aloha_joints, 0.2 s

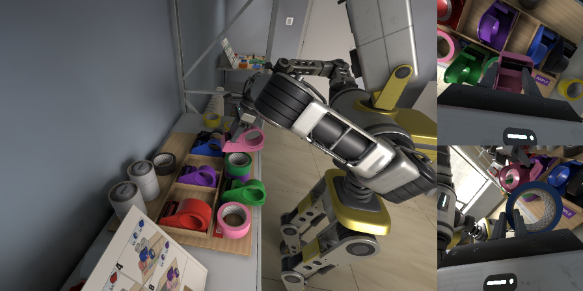R joints 75 102 -68 124 154 -66 -45, 306 -241 260, 11 88 -46, 87 -31 -38, 17. L joints 119 6 -106 97 96 -80 104, 438 -20 199, 36 11 -92, 28 -96 -1, 49. Torso joints 451. Base. Camera 348 595 605, 18 -78 -59, -97 -23 1
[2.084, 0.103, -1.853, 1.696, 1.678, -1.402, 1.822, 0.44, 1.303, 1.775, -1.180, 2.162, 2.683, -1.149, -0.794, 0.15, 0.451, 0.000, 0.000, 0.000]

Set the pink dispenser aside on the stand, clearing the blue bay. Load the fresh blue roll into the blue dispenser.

[2.084, 0.105, -1.852, 1.697, 1.678, -1.401, 1.820, 0.27, 1.304, 1.775, -1.180, 2.162, 2.684, -1.149, -0.795, 0.00, 0.451, 0.000, 0.000, -0.105]
